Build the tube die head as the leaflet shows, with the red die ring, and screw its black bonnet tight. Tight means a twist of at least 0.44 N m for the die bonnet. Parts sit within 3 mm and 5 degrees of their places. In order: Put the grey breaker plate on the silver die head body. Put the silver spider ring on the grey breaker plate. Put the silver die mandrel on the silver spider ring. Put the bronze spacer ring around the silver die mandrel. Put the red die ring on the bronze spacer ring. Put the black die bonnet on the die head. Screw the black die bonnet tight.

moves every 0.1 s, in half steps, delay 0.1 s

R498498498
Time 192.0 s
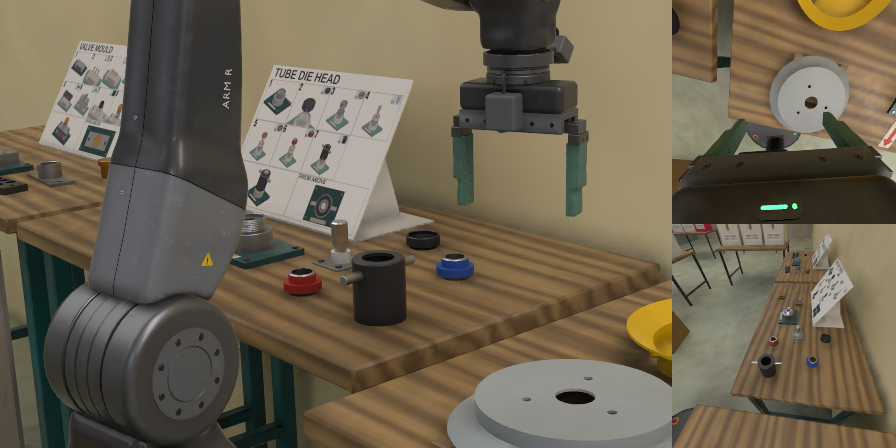C514 R546571533500600500584500446110e477476483

B501502499
B503507498
R498500500 B505514496
B508521493
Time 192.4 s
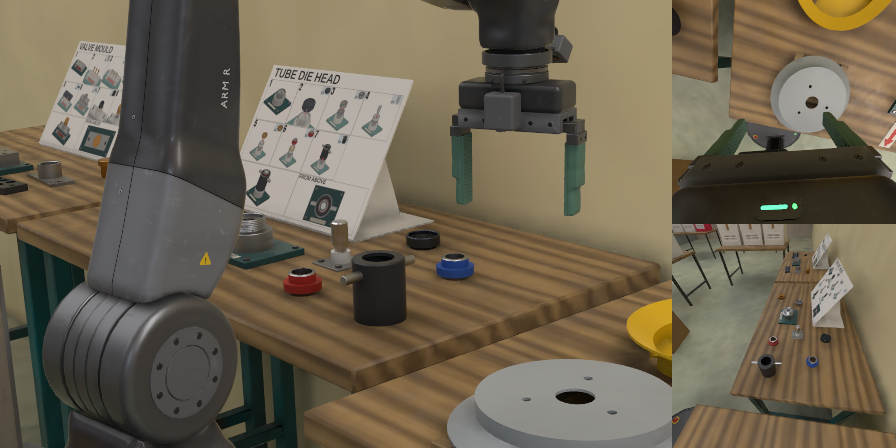C514 R545571534500600500584500445110e477476484

B510527490
B513533488
B515539486
B518545485
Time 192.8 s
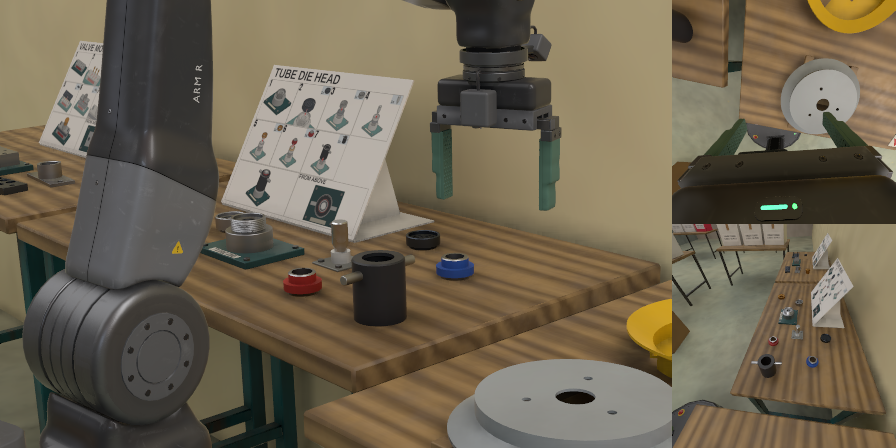C514 R539571544500600500582500442110e468476496

B520550483
B521554481
B523558480
B524561479
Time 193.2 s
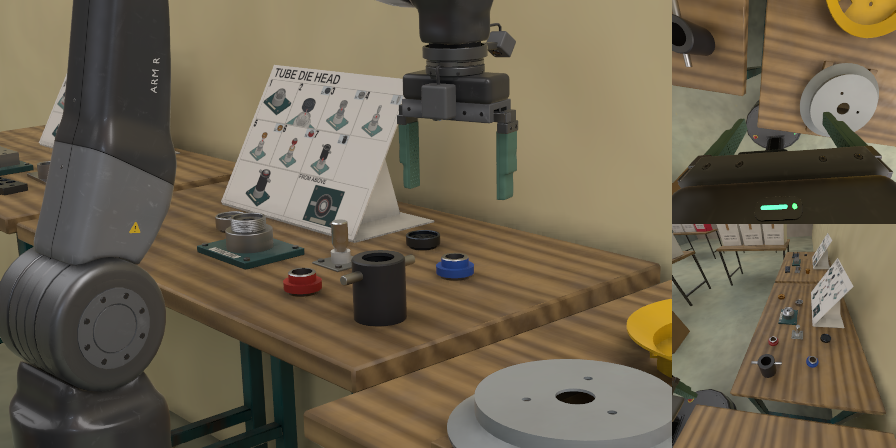C514 R531571557500600500579500438110e460476510

B525564478
B526566477
B527567477
B527568477
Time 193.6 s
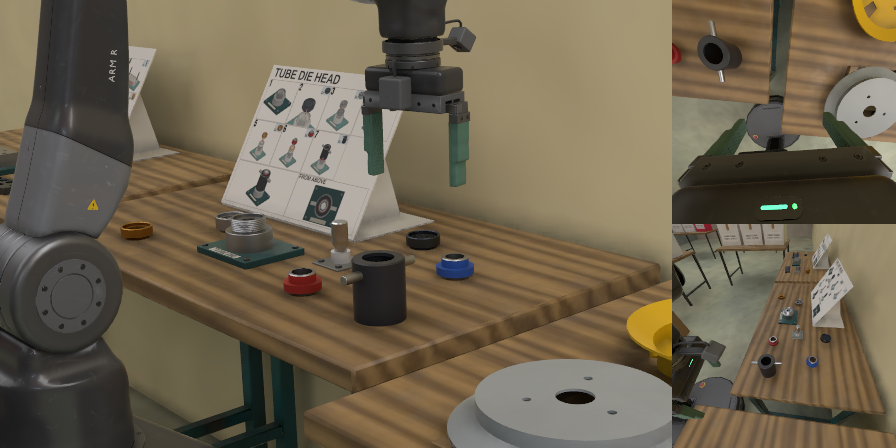C514 R521571576500600500574500433110e447476534

B527567477
B527566477
B526565477
B525563478
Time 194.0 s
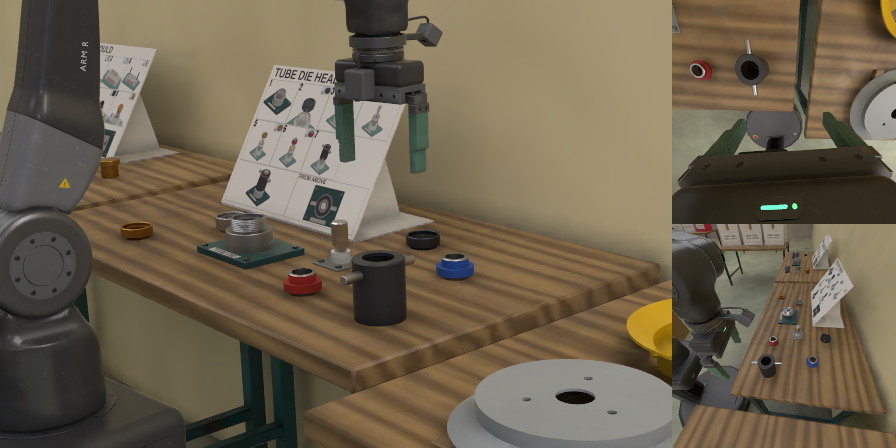C514 R511571599500600500569500428110e433476566

B523559479
B522555481
B520552482
B519547484
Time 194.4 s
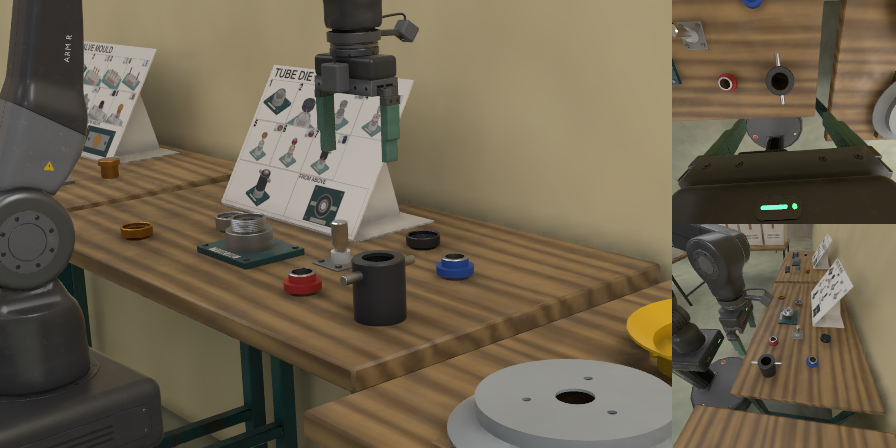C514 R505571615500600500565500424110e426476583

B516542485
B514536488
B511530490
B509523492
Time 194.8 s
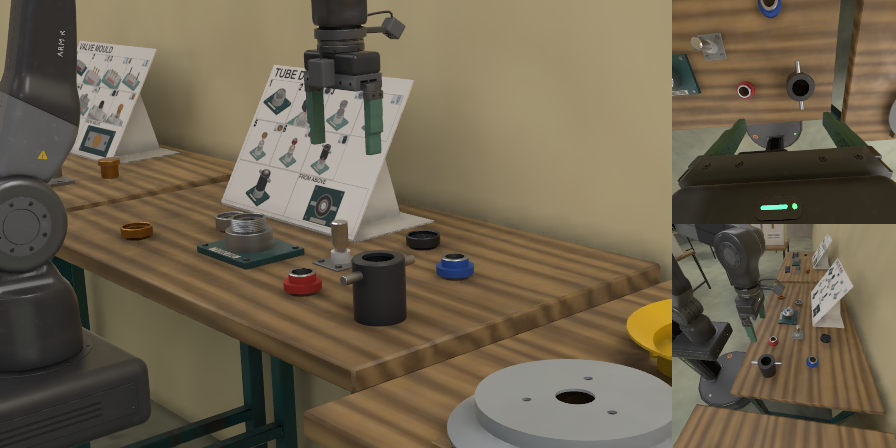C514 R501571628500600500562500421110e421476601

B507516494
B504510496
hold
hold
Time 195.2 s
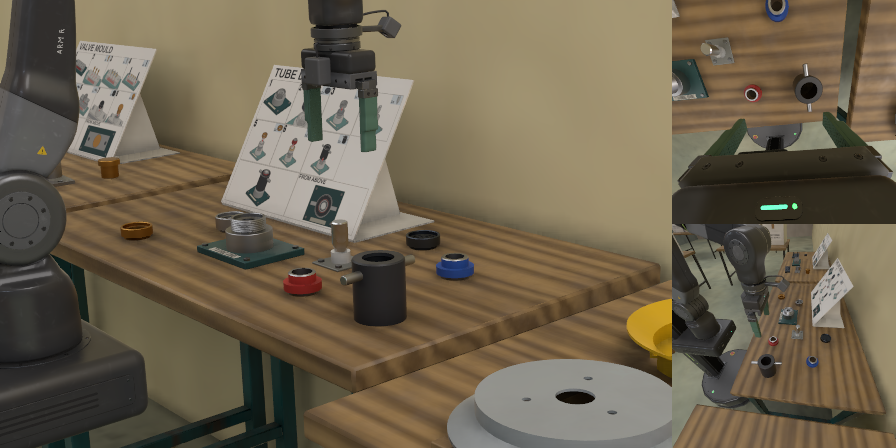C514 R500571633500600500561500420110e419476608

hold
hold
hold
R507498519500500500470
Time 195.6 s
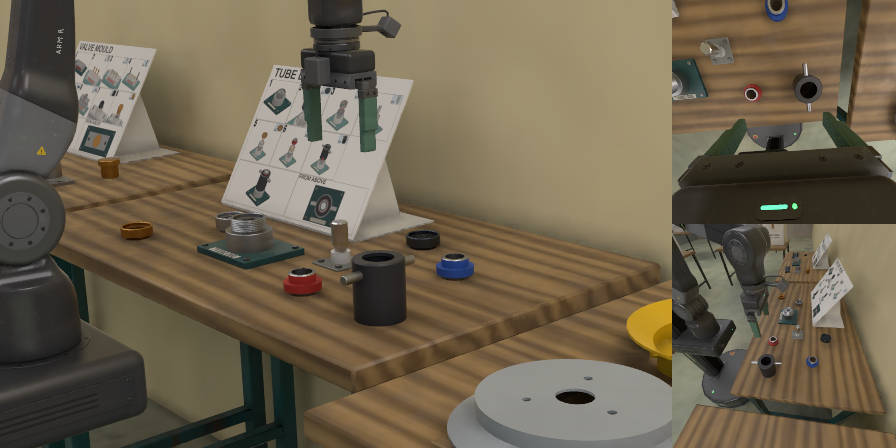C514 R500571632500600500561500420110e419476608

R517498544
R528514567
R533534580
R537546587
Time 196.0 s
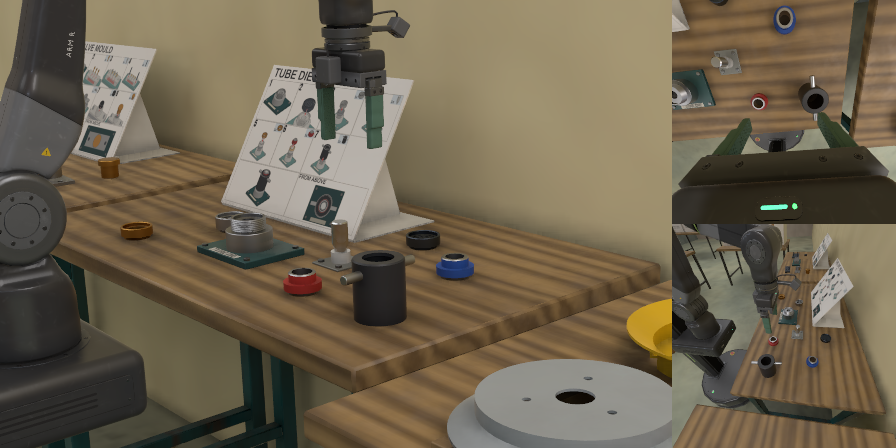C514 R506575645499600500561500420080e427479615

R537548587
R536548585
R535548584
R535550584
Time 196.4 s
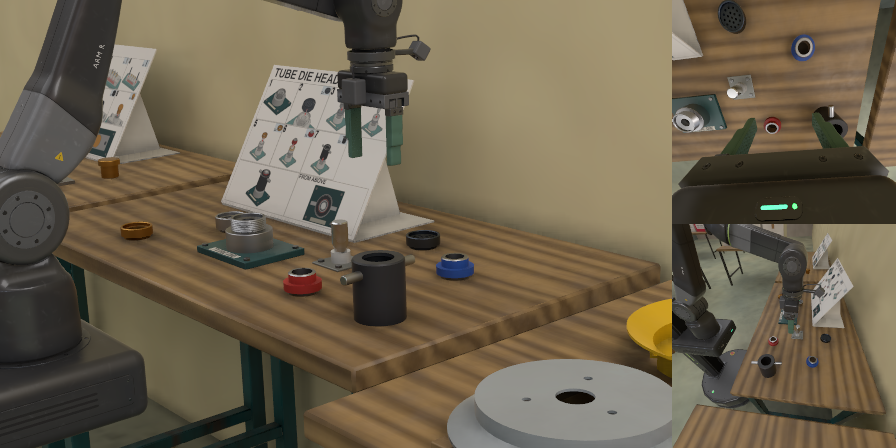C514 R513584662499600499561500420080e436485625

R534550582
R534550585
R535548584
R535550584
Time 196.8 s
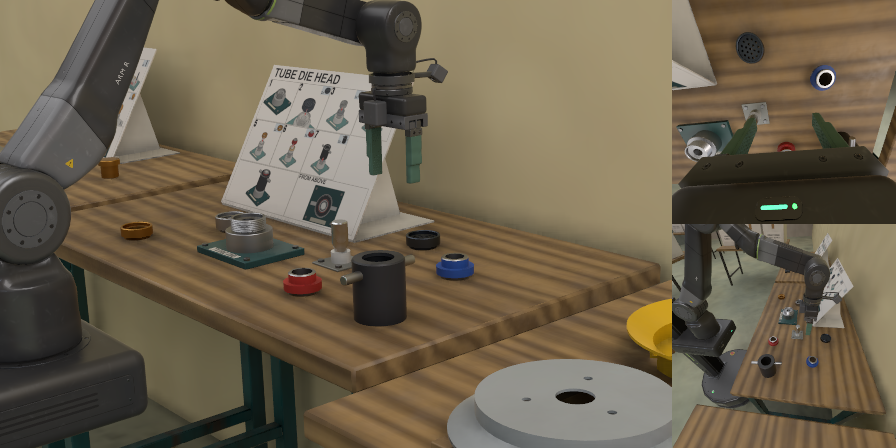C514 R521595680499600499561500420080e446496638

R534552582
R533556580
R532560574
R528562563
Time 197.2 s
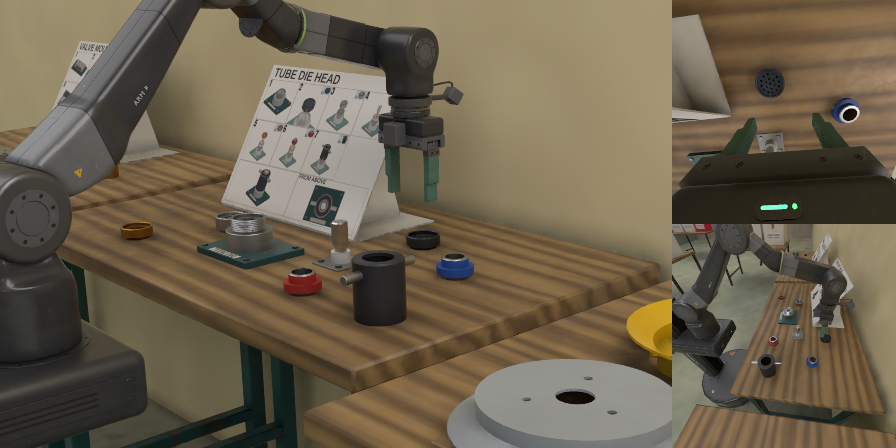C514 R529607698499600499560500420080e455511651

R521558548
R512548528
R504534511
R501516502
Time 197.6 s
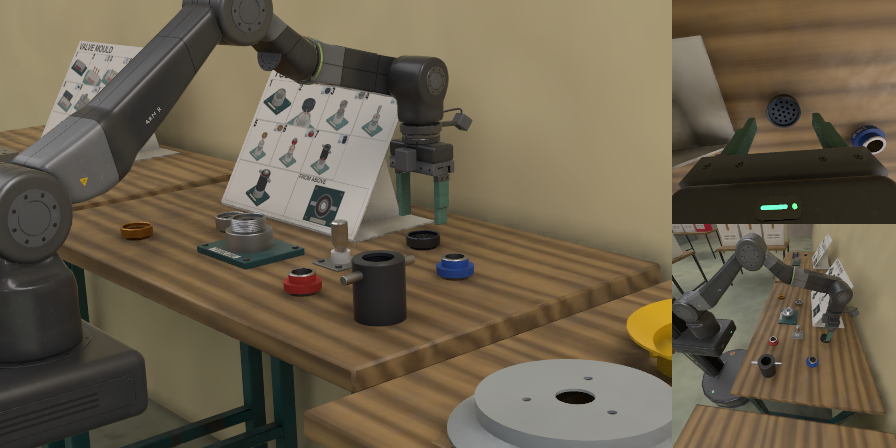C514 R533619707499600499561500420080e461525660

hold
hold
R499498498
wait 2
R498498497
hold
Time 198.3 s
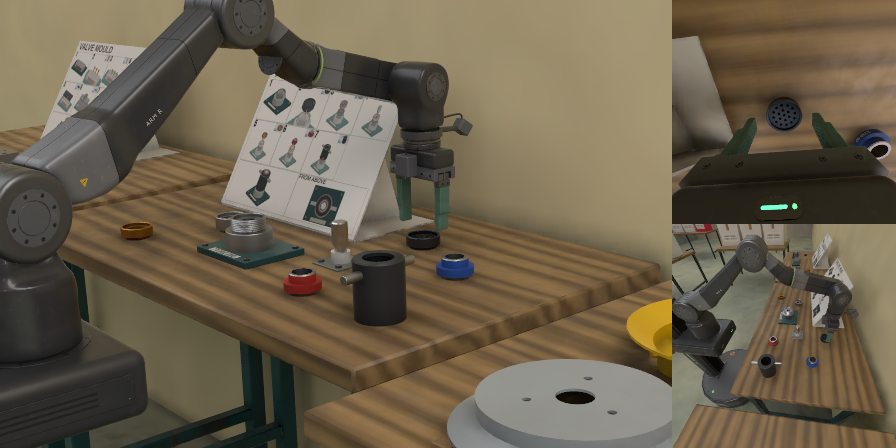C514 R533621707500600500561500420080e461526660

hold
hold
R497516499
R496532498
R499536498
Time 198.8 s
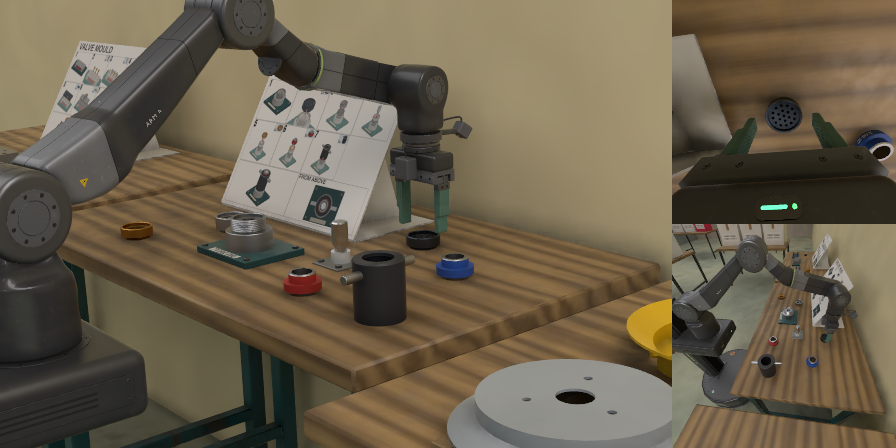C514 R533624707500600500561500420080e462527661

R499526498
R499514498
hold
hold
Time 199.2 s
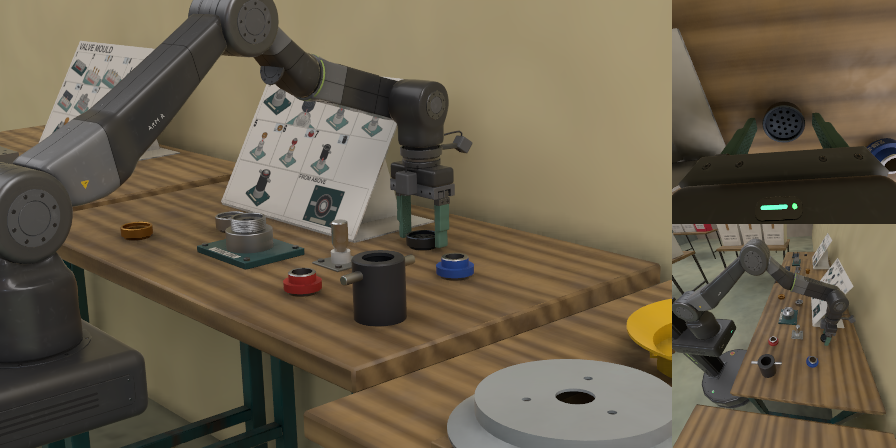C514 R533628707500600500561500420080e463529662

R499498498500500500460
R499498498500500500460
R499498498500500500460
R499498498500500500460
R499498498500500500460
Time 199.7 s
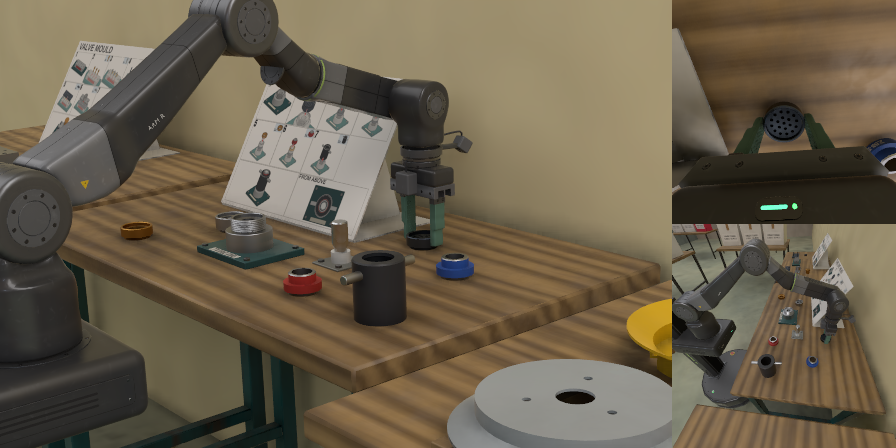C514 R533628707500600500561500420057e463529662

R497498499502500499490
R497494499502500499490
R497472499500500500490
R499444498
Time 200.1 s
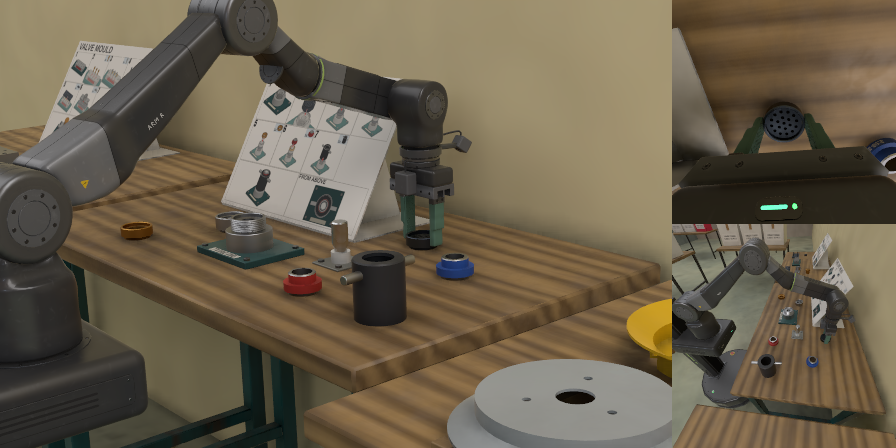C514 R533627707500600500561500420057e462529661

R499416498
R499398498
R499390498
R496390498
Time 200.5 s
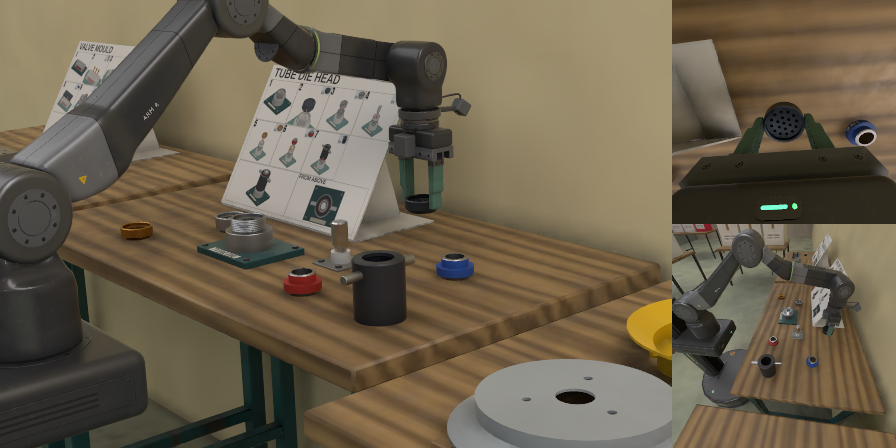C514 R533609707500600500561500420057e459522659

R487392498
R472396500
R449412500
R426434500
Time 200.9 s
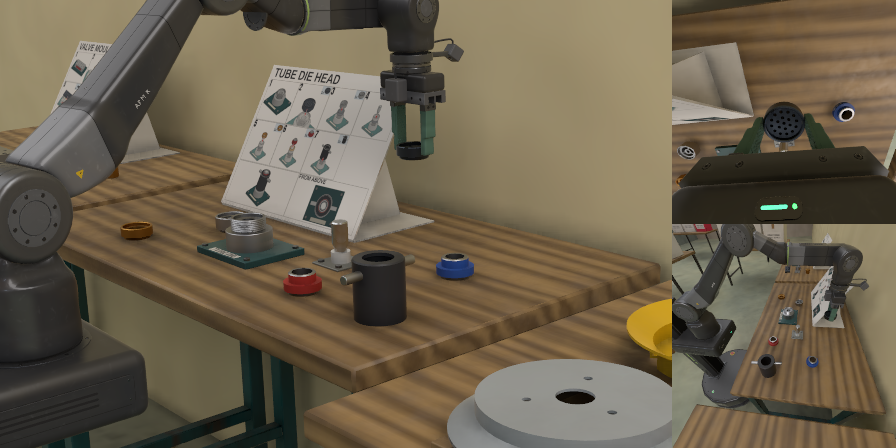C514 R527585707500600500561500420057e452510654

R408466498
R398494500
R397516498
R398526500
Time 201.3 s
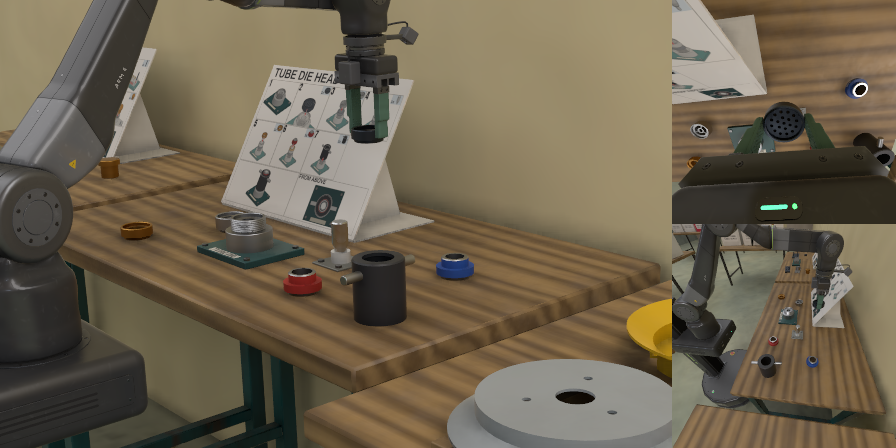C514 R506583707500600500561500420057e438498649

R400532499
R400534499
R401536498
R401536498
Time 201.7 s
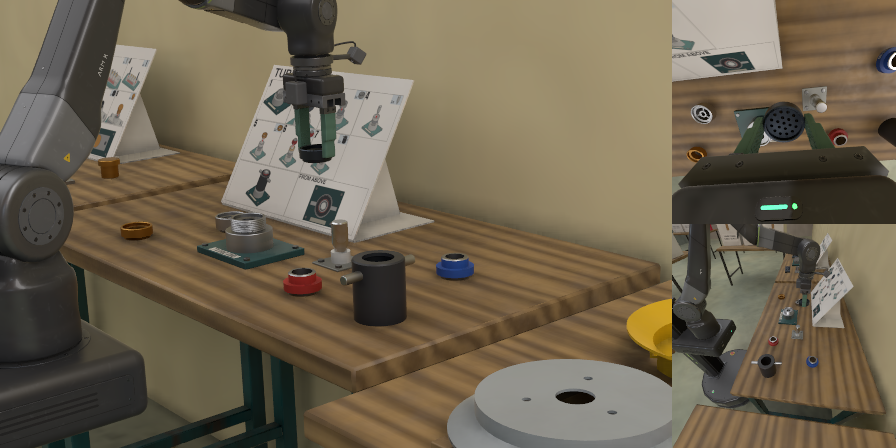C514 R487590708500600500561500420057e429493647

R402540500
R407544499
R420546498
R435546496
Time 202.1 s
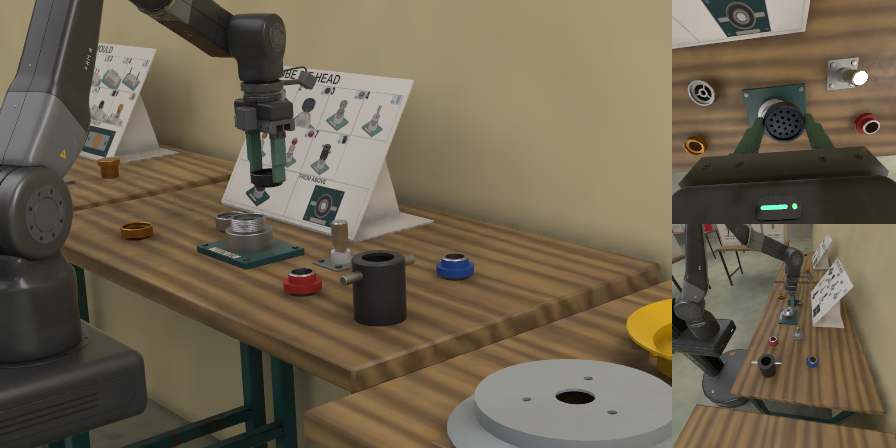C514 R467600708500600500561500420057e420489647

R461542497
R483532499
R494516497
hold
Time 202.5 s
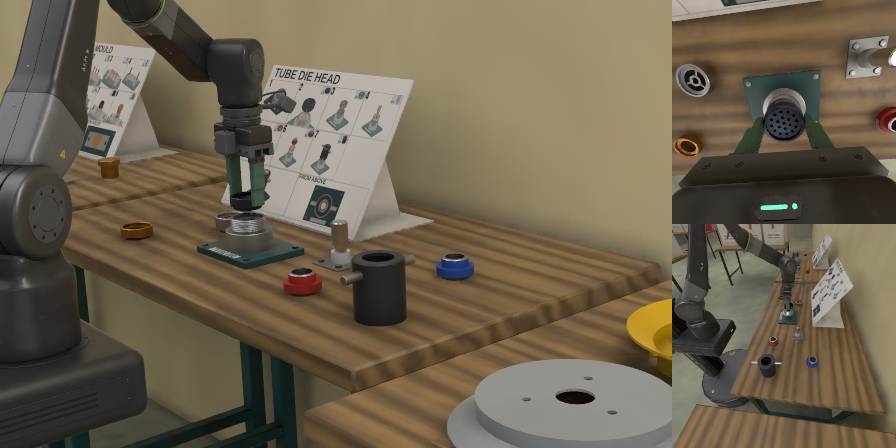C514 R459609708500600500561500420057e417490650

hold
hold
R503506498
R503516498
